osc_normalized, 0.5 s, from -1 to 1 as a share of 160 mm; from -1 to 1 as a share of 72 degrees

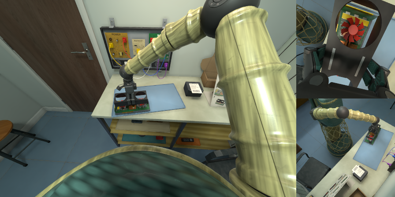R 592 288 117, -1 0 -100, 91 41 -1, 96. Camera 127 21 680, 65 18 -74, 27 -96 0

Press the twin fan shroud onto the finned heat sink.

[0.003, -0.002, -0.147, 0.000, 0.000, 0.000, -0.62]
